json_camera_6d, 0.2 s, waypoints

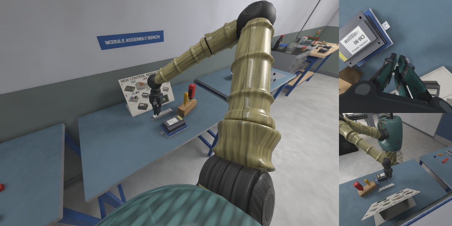R -87 -11 828, -1 74 67, -96 -20 21, 8. Base. Head -43 42. Camera 1513, 0 -74 -67
{"arm": {"position": [-0.087, -0.011, 0.828], "rotation": [-0.291, 0.644, -0.707, -0.957, -0.202, 0.210], "gripper": 0.008}, "base": [0.000, 0.000, 0.000], "head": [-0.751, 0.734]}

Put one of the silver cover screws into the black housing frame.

{"arm": {"position": [-0.063, -0.001, 0.791], "rotation": [-0.136, 0.667, -0.732, -0.991, -0.095, 0.097], "gripper": 0.000}, "base": [0.000, 0.000, 0.000], "head": [-0.749, 0.734]}
